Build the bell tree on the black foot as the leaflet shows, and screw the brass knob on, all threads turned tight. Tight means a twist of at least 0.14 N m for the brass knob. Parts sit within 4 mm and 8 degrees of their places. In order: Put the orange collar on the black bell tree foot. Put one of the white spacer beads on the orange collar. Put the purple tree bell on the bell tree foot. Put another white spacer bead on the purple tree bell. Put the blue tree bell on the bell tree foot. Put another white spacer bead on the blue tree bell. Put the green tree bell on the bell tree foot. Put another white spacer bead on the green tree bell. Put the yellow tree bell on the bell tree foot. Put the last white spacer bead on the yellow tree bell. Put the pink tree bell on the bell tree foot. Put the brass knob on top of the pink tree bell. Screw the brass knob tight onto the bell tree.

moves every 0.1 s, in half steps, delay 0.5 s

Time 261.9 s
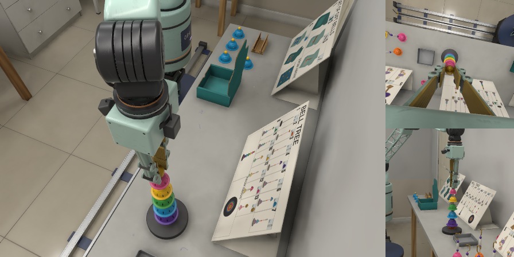C552 R478651337500600500551500586028e474554454

R500500500499588502500
R500500500500586500500
R500500500500586500500
R498500499500586500500
R500500500499588502500
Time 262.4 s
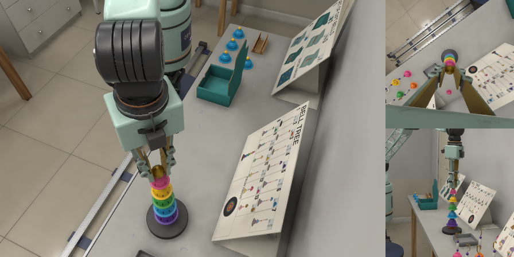C552 R478651337500600500597500526028e474553454

R498500499500586500500
R500500500500586500500
R498500499500586500500
R500500500500588500500
R498500499500588500500
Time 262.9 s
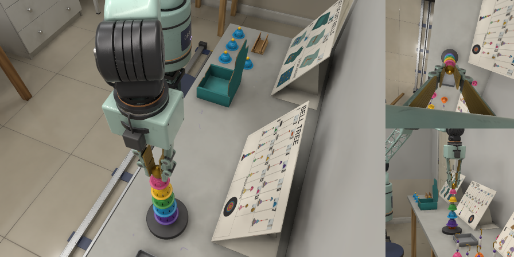C552 R478651337500600500587500450028e474553454

R498500499500586500500
R498500499500586500500
R498500499500586500500
R498500499502582501500
R498500499500568500500
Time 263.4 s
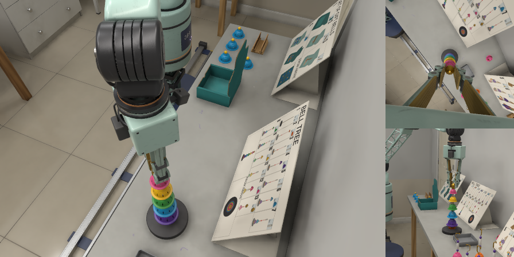C552 R478651337500600500527500404028e474553454

R498500499500554500500
R497500501500550500500
R498500499502550501500
R497500501500550500500
R500500500500542500500
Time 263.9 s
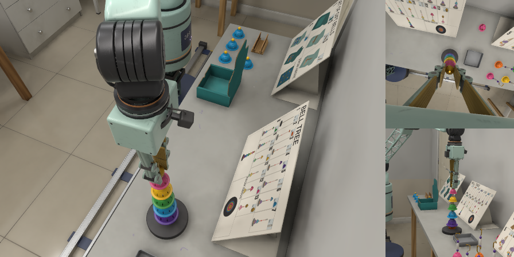C552 R478651337500600500457500410028e474553454

R500500500500524500500
hold
R501500498500502500500
hold
hold
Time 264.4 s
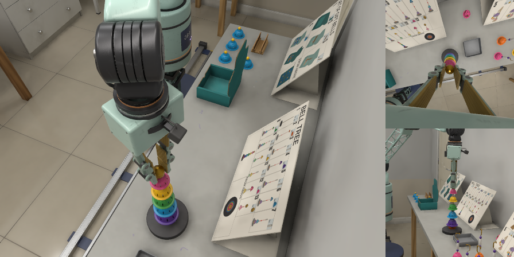C552 R478651337500600500424500435029e474553454

R501500498500512500500
R501500498500522500500
R500500500500528500500
R500500500500526500500
R500500500500518500500
hold
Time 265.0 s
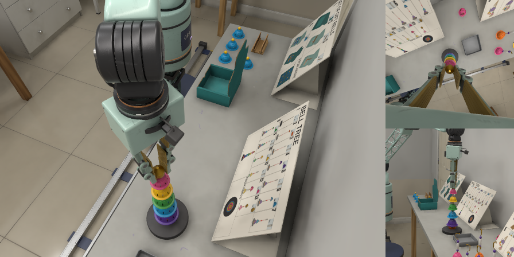C552 R478651337500600500421500438028e474554454

hold
R500500500499502502490
hold
R500500500500504500500
R500500500500514500500
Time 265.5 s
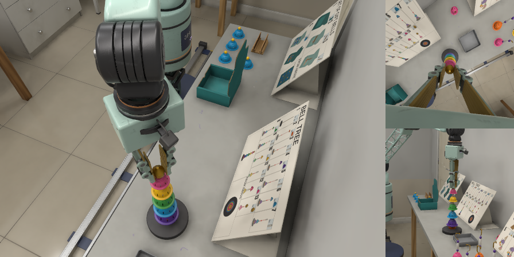C552 R478651337500600501411500454028e474554454

R500500500500528500500
R500500500500536500500
R500500500500534500500
R500500500500522500500
hold
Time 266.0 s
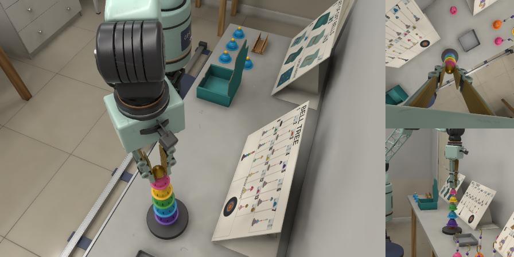C552 R478651337500600501410500456028e474554454

R500500500500504500500
hold
R500500500500504500532
hold
hold
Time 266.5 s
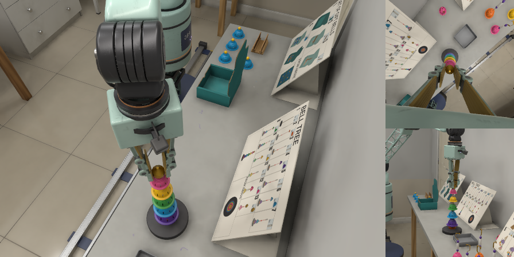C552 R478651337500600500403500476028e474554454

hold
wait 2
R500498500
R500488500
R500474500
R500448500
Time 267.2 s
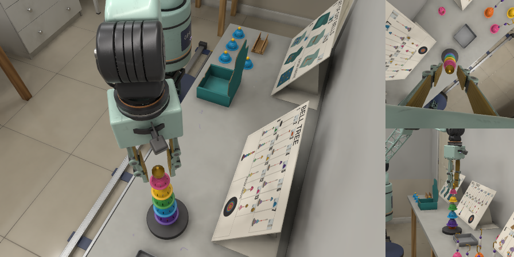C552 R478651337500600500403500477061e474554454

R499428502497500501500
R499428513491500500500
R500442525484500500500
R498452536479500500500
R499460538476500498500
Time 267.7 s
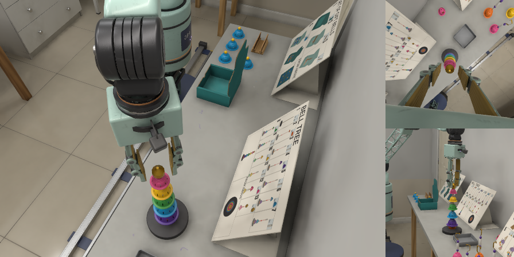C552 R478648337500600500403500477061e474553455

R497470542471500498500
R497478546470500500500
R498478549470500500500
R499478547471500498500
R497482542476500498500
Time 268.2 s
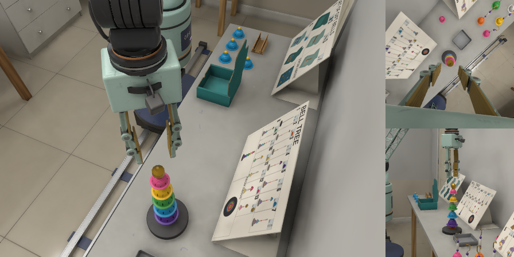C552 R478633342500599489403497478061e473533471

R498488529482498499500
R498494515491500500500
R499496506
hold
hold
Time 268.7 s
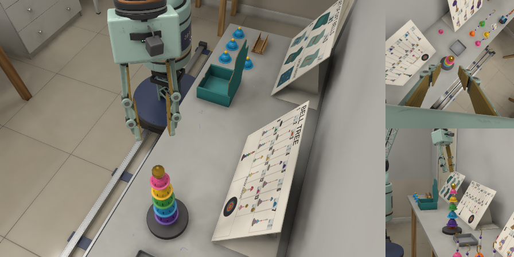C552 R477627354501593464402493479061e472510498

hold
hold
hold
hold
hold
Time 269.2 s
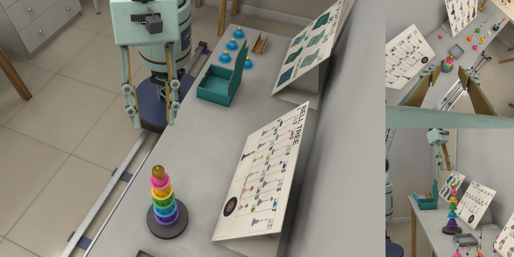C552 R477626357501591458402492479061e472508503

hold
hold
hold
hold
hold
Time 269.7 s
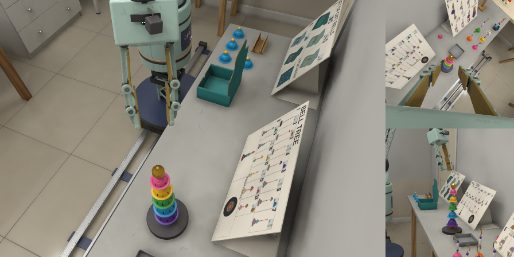C552 R477626357501591458402492479061e472508503

hold
hold
hold
hold
hold
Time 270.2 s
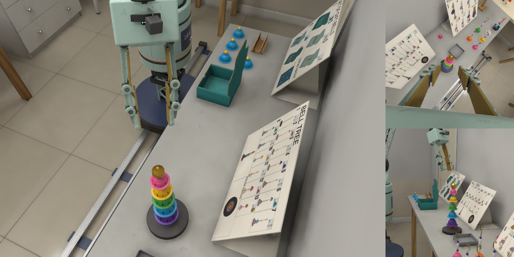C552 R477626357501591458402492479061e472508503

done
